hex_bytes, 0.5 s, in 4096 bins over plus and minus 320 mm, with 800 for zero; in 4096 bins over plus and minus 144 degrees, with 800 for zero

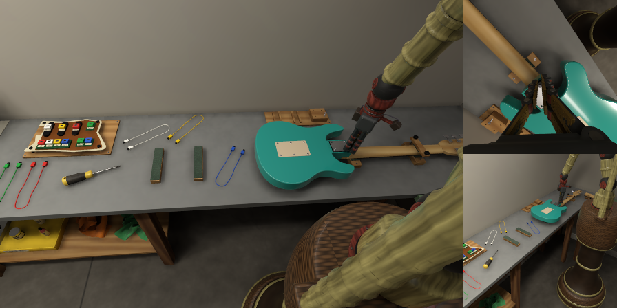R 476 729 624, 0 100 -1, -57 0 -82, 7. Base. Camera 832, 2 78 62, 100 -3 0

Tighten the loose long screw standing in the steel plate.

7EE8278028027FEB8EFFF800800800
